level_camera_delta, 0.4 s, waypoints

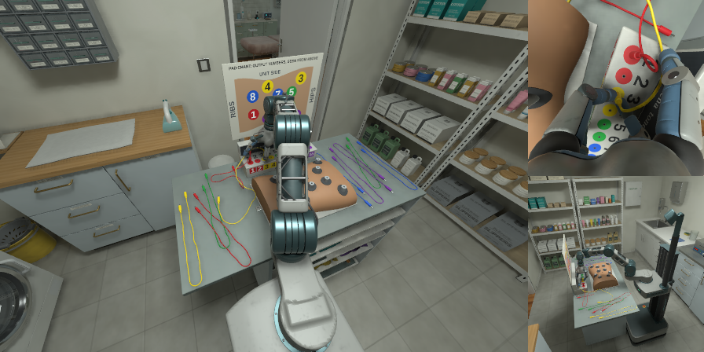R 6 599 732, -13 99 0, 4 1 100, 4, tips 0 -11 156, 97 0 156, 0 12 157, -97 0 156. Base. Camera 1570, 0 71 70, 100 0 0

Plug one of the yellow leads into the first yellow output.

R500500500499500500506t500493501i527500483m500506500r479500487 B500500500
